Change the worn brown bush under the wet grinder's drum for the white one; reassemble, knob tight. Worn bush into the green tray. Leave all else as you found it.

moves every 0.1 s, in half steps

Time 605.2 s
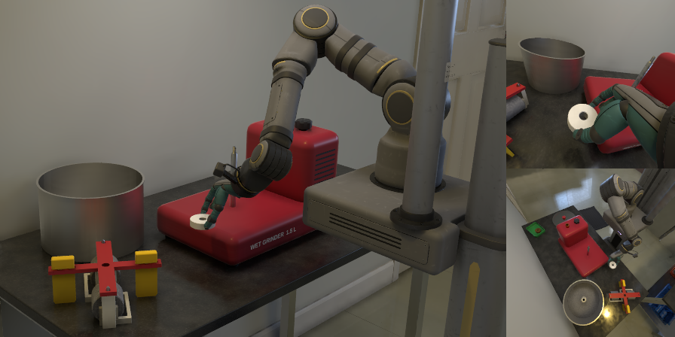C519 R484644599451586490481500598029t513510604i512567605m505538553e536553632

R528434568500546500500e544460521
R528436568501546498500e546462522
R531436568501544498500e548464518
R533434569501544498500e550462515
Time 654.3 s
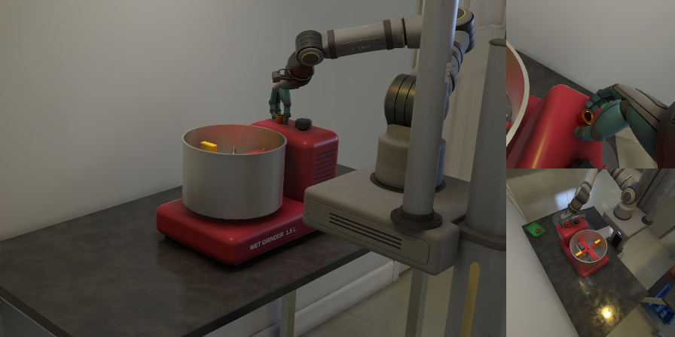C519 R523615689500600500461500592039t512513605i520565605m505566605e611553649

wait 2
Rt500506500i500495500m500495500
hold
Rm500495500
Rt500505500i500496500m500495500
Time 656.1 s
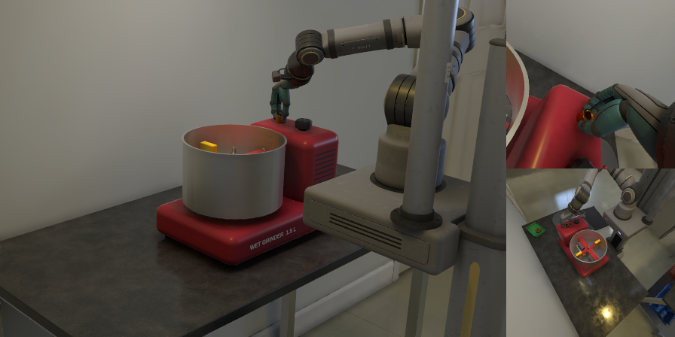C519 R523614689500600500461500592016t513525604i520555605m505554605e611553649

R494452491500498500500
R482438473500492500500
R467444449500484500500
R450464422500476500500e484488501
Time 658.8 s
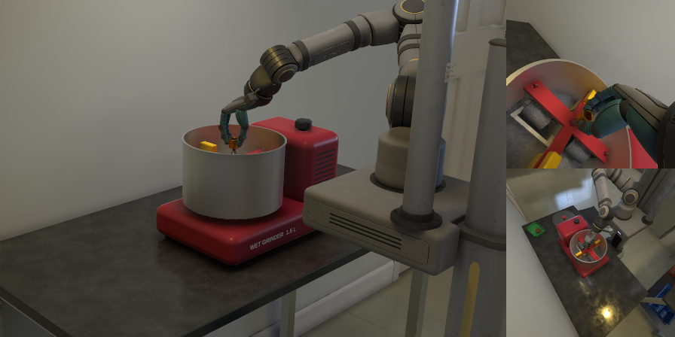C519 R495618646500600500423500564017t513525604i519555605m505554605e590550654

R502532501
R500532500
R500528500
R500520500
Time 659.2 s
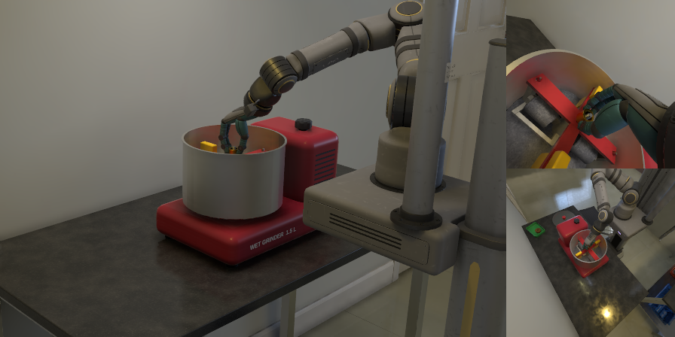C519 R496624646500600500423500564017t513525604i519555605m505554605e588552655

hold
hold
hold
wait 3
Rt500505499i500497499m500497499
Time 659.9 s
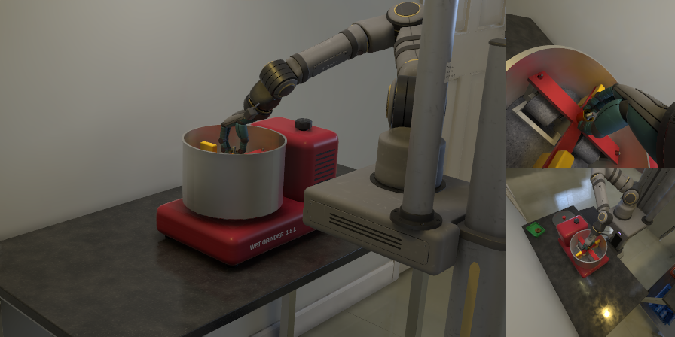C519 R496625646500600500423500564017t513525604i519555605m505554605e588552655

R500498500500498500500t500501500i500499500m500499500
Rt500499500i500501500m500501500
R500496500t500498500i500502500m500502500
R502480501t500498500i500503500m500502500e507500500
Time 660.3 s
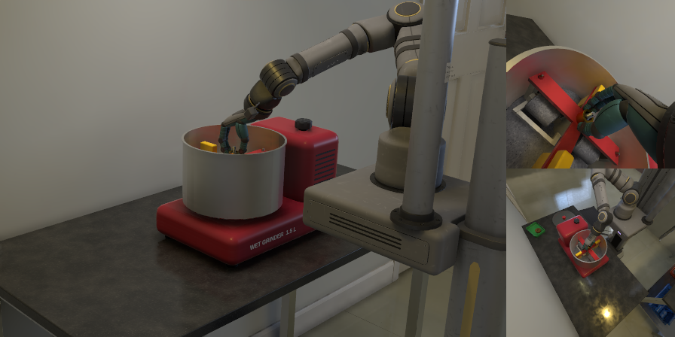C519 R496625646500600500423500564021t512523604i520556605m505556606e588552655

R501460503t500497500i500503500m500503500
R501440503500502500500t500492500i500508500m500509500
R502428504t500486500i500513500m500514499
R517424514t500485500i500514500m500515499e540482484
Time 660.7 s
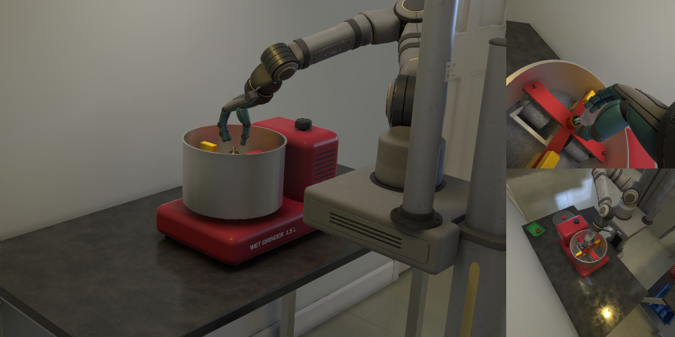C519 R496615646500600500423500564040t512513604i520566606m505566605e590549653

R537428528e563492483
R564446549m500505500e590508482
R582462564
R596478573
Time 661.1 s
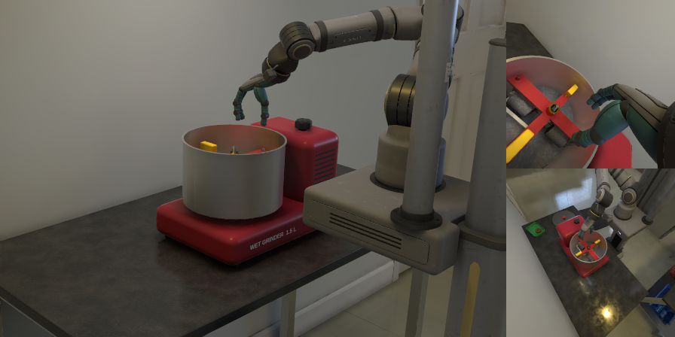C519 R505606653500600500423500564055t512506604i520573605m505574605e604549650

R600484576
R600488576
R598490577500500500500e591546456
R591494572
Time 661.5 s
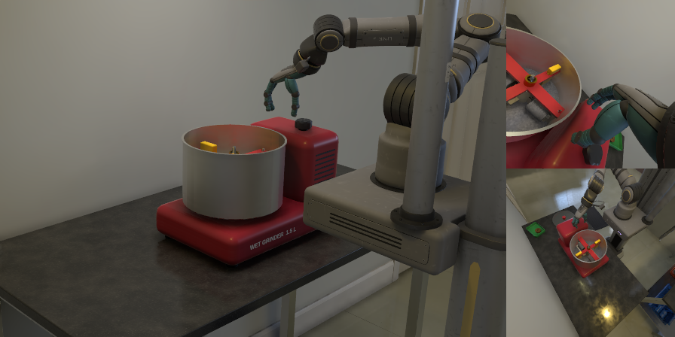C519 R524604667499600500423499564055t512505604i520573605m505574605e622555643

R582496564
R564498551
R547498537
R526500523
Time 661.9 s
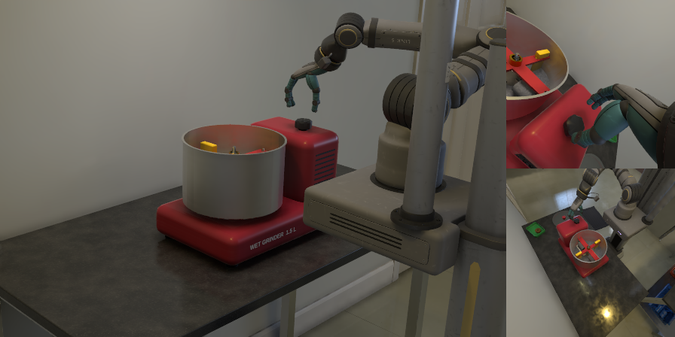C519 R535603676499600500423499564055t512505604i520573605m505574605e631561637

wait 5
R500500500
hold
hold
hold
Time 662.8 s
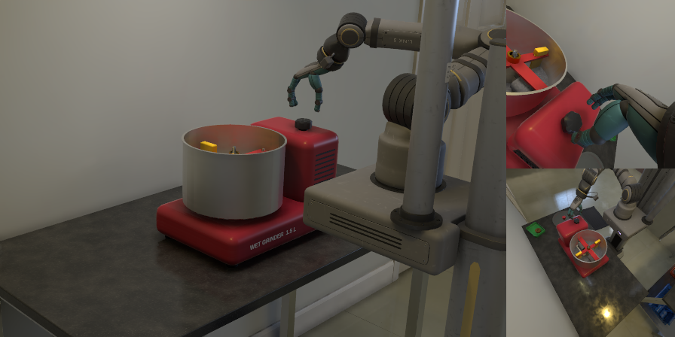C519 R536603677500600500423500564055t512505604i520573605m505574605e632562636

R497514501t501504500i500498500m500497500
R497528501t501505500i500496500m500495500
R497542501i500496500
R497546501t500510500i500496500m500496500
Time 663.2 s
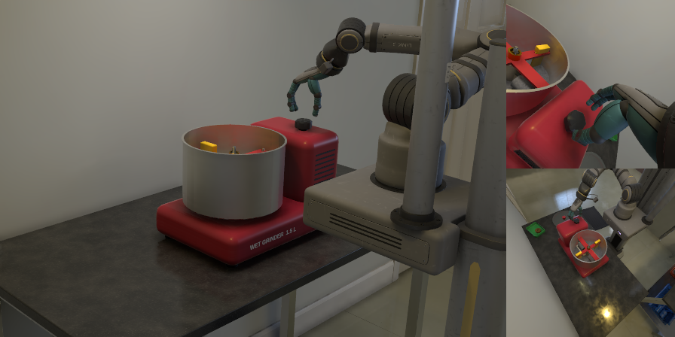C519 R536606676500600500423500564049t513509604i520571605m505571605e632563636

R500544500t500501500i500499500m500499500
R500538500
R500524500
hold
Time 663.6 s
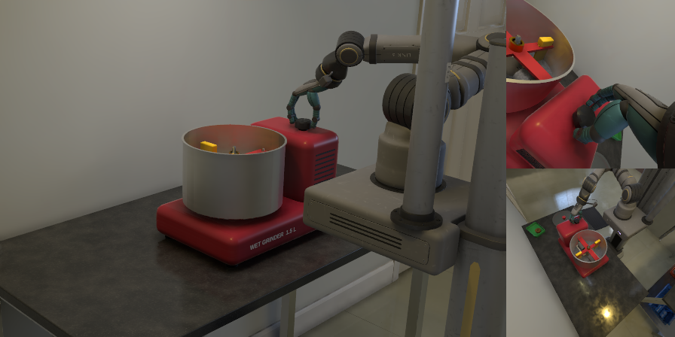C519 R536614676500600500423500564045t513511604i520569605m505569605e632564637

hold
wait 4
Rt500505500i500495500m500495500
hold
Ri500495500m500495500
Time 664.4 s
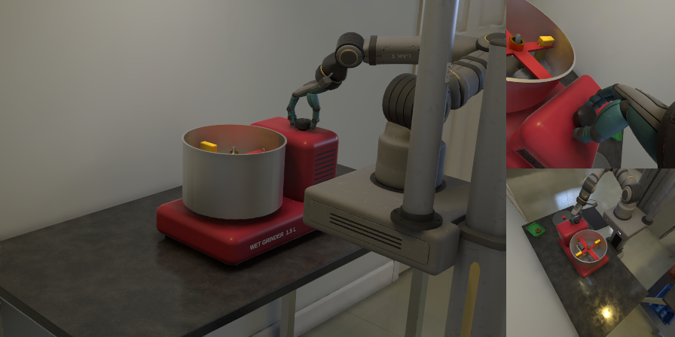C519 R536614676500600500423500564039t513513604i520566606m505565605e632564637

Rt500504500i500495500m500495500
Rt500504500i500495500m500495500
Rt500499500i500499500m501500500
Rt500506499i500498499m500498499
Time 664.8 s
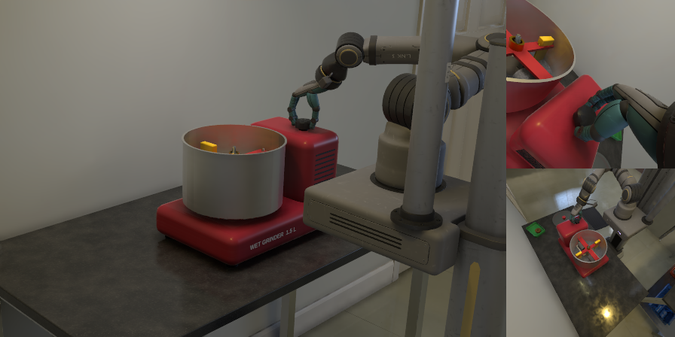C519 R536614676500600500423500564035t513514605i520562606m505562606e632564637

Rt501513498i500495499m500496498
Rt501518497i499492499m500493498
Rt501516497i499492499m500493498
R499490502t501516496i499490498m500491498
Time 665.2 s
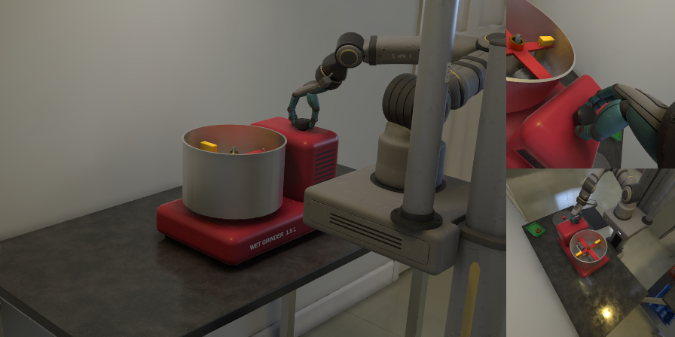C519 R536614676500600500423500564033t513517604i520562606m506562605e632564637

R499472502e500500500
R489452495
R474438482
R448444462500502500500
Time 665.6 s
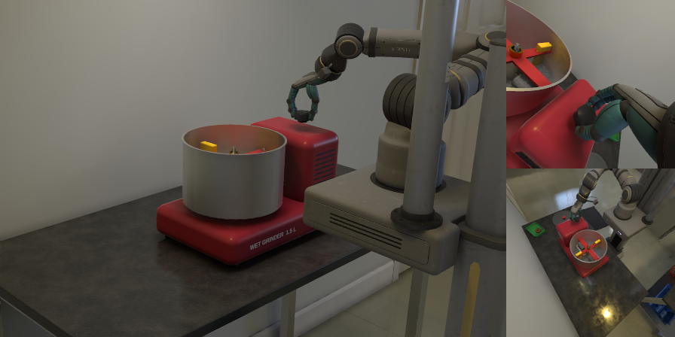C519 R534608675500600500423500564032t513516604i520562605m506561605e631562637

R424464445500504500500
R407486431500506500500
R398502425498506499500
R398510425500506500500e399454545
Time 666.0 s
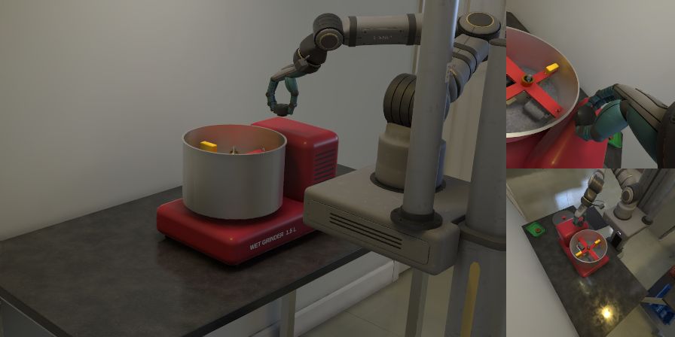C519 R520603665500600500425500567032t513516604i520562605m506561605e620553643

R398516425500506500500e388462542
R403520429500506500500
R412522434499506502500t502517497
R426520445499506502500
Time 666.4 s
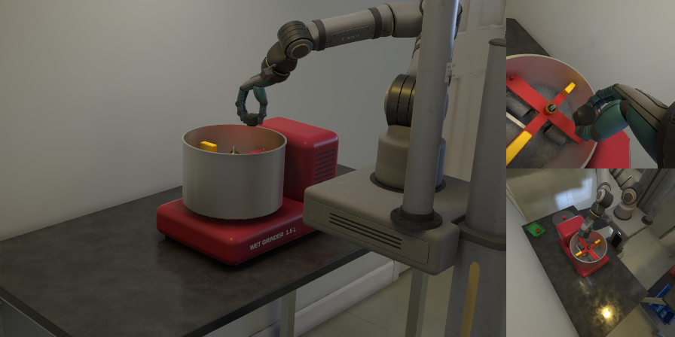C519 R503607652501600500428501569032t513516604i520562605m506561605e600547650

R443516459
R463510472
hold
hold
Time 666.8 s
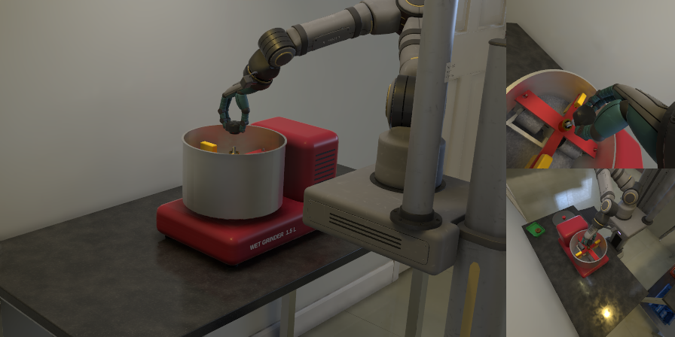C519 R495609646500600500429500571032t513516605i520562605m506561605e590545651

R500500500
hold
hold
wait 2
R502518501
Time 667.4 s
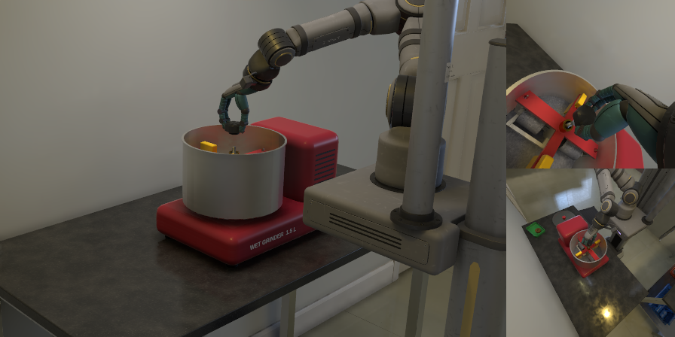C519 R495609646500600500429500570032t513516605i520562605m506561605e590545651

R502536501
R502546501e490516510
R500540500
R500534500
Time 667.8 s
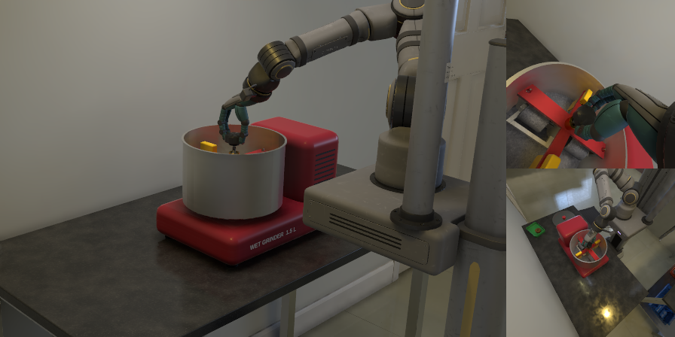C519 R495616646500600500429500570032t513516605i520562605m506561605e588547652

R500528500
R502518501
hold
R500502500
hold
hold
Rt503517496
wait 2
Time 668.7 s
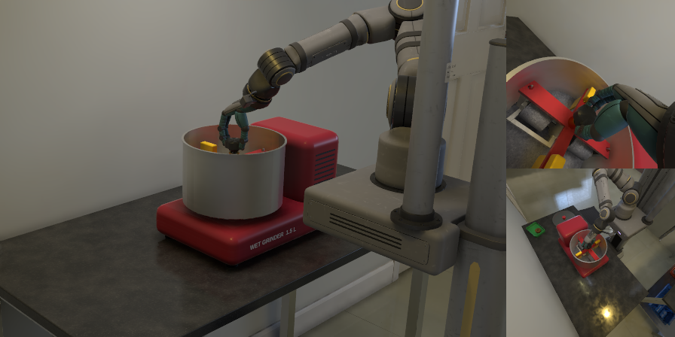C519 R495619646500600500429500570032t513516605i520562605m506561605e587548652

R500502500498544499500
R500502500498590499500e416486491
R500502500500626500500
R500502500501634498500e375502480
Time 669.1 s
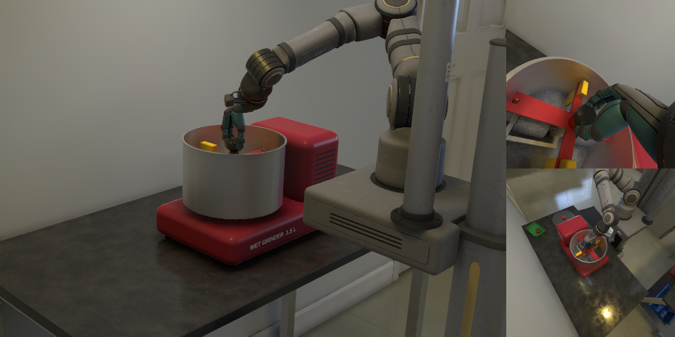C519 R496619646500600499462501593032t513516604i520561605m506561605e577546651

R500502500501636498500
R500502500501636498500
R500502500502636497500e397508459
R500502500501636496500e408494444
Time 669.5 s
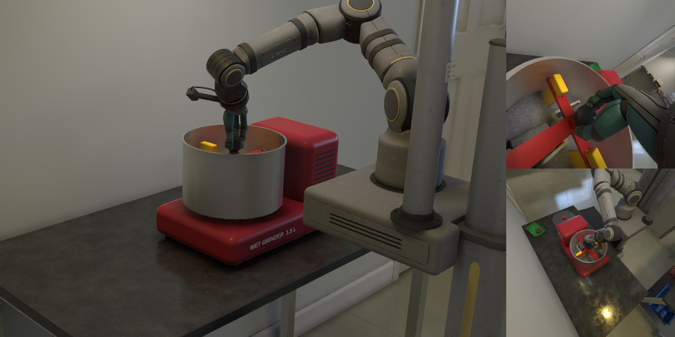C519 R496619646499600499541501591032t513516604i520561605m506561605e558548647

R500502500499636497500e419492442
R499500502500636500500
R499500502501636498500
R499502502501636498500
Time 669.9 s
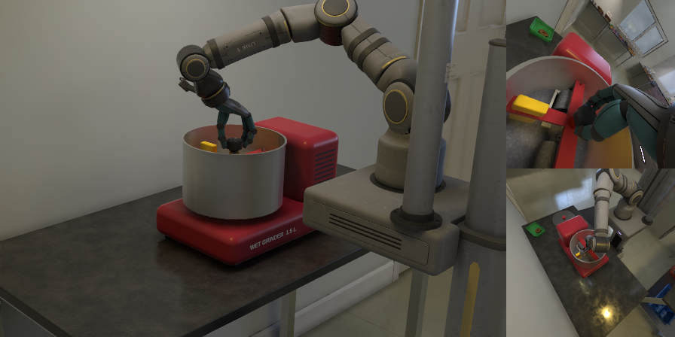C519 R496619646500600499594500534032t513516604i520561605m506561605e546549640

R499502502499636497500
R499502502500636500500
R501502503498636499500e523526533
R501500503500636500500
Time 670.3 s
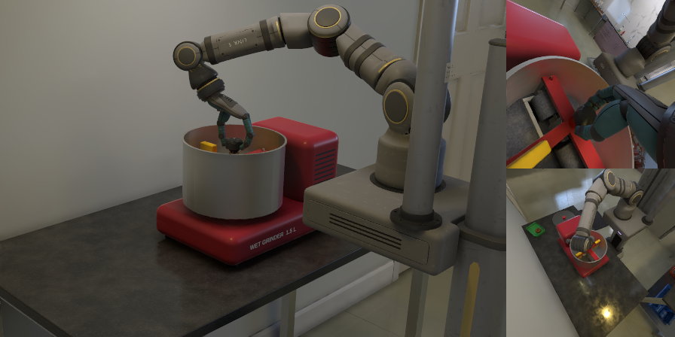C519 R495619646500600500590500456032t513516604i520562605m506561605e545555643

R501502503498636499500e565512550
R502502501498636499500e589518561
R502502501498636499500e612530567
R502502501498636499500e629536562
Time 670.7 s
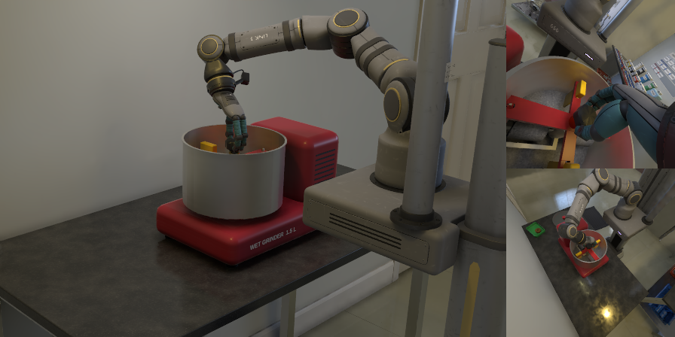C519 R495619646500600500531500405032t513516604i520561605m506561605e559557652

R502502501498638499500e639542552
R501500503497638501500e638522532
R501500503499636502500e628490508
R502500501499628502500e609466490
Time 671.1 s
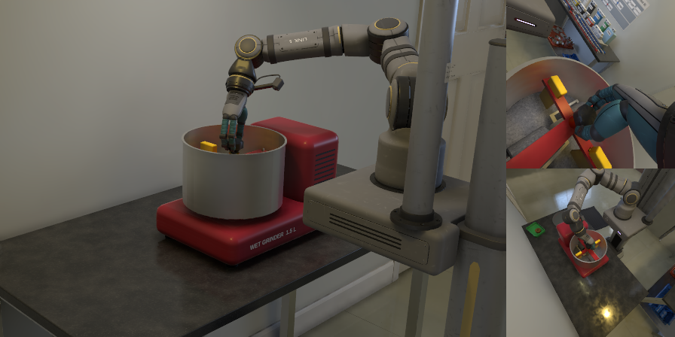C519 R495619646501600500461500408032t513516604i520561605m506561605e581561658

R502500501499592502500
hold
hold
hold
